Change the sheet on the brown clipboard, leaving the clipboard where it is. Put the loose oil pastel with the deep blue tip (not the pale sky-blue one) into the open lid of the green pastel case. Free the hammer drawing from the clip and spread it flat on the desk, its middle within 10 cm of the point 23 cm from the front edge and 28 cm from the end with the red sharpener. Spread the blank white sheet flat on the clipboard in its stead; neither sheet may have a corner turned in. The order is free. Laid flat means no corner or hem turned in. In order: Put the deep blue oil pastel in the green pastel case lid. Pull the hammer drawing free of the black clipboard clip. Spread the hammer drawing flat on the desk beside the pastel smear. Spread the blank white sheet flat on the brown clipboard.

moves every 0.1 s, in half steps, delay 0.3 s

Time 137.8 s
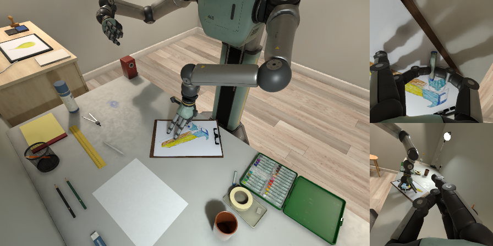C547 R430597469552507415424458450000t500524637i523509655m500532656r477509655e448609581 L502679412490599502565505576004t500514629i523409639m500492631r477407638e570586379

L543444465500504500500e546450481
Rt500507495m500487499 L560456452500510500500e571468481
Rt500507493 L577472439500516500500e593476483
L588486429500520500500e607482488
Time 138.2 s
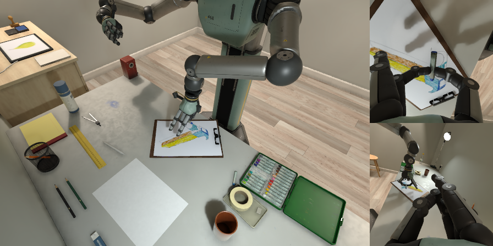C547 R430597469552507415424458450000t500524636i523509655m500532656r477509655e448609581 L505671410490599502565505576004t500514629i523409639m500492631r477408638e574578376

Rt500509491m500486500 L594492423499520502500e613486496
Rt500507494 L595494424497522501500e611486504
Rm500486499 L595496424498522499500e602486511
Rt500509491m500485498 L595496421500522500500
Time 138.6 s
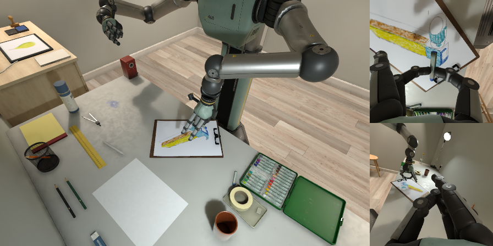C547 R430597469552507415424458450000t500525636i523509655m500533656r477509655e448609581 L523664395490599503574506567004t500514629i523409639m500492631r477408638e593572373

R504500498501500503500t500506494m500483497 L594496423500522500500
R507510488502498508500t500507494m500482497 L596494422497522501500
R513526473503498515500t500505496m500486499 L596494422497522501500
R521546457505496526500t500507495 L594496423498522499500
